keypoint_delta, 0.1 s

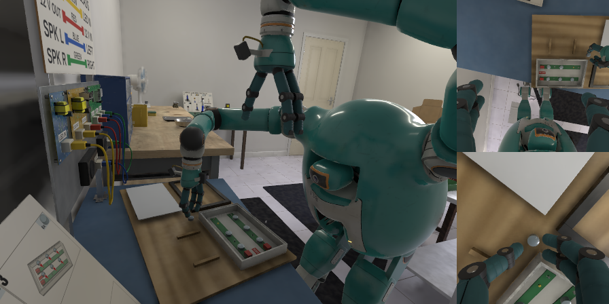R -94 399 686, 0 100 1, 33 -1 94, 25, tips 0 -22 146, 12 21 147, -12 20 147. L 80 63 466, 0 100 0, -48 0 88, 126, tips 0 75 145, 12 -74 147, -12 -74 147. Base. Camera 445, 2 28 96, 100 -7 0

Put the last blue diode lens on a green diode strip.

R500507500498500496502500504t500500500i500500500m500500500 L500500500
